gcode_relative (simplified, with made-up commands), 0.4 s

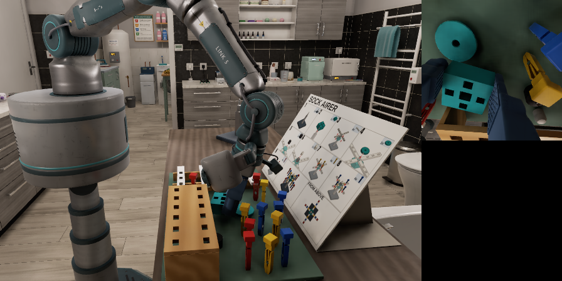R 291 -547 49, -21 16 -97, -62 -79 1, 57. Base. Camera -20 -1060 413, 43 85 -31, 89 -46 -1

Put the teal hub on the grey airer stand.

G91 G1 X8.8 Y4.3 Z3.7 A0.0 B0.0 C0.0 S47.7
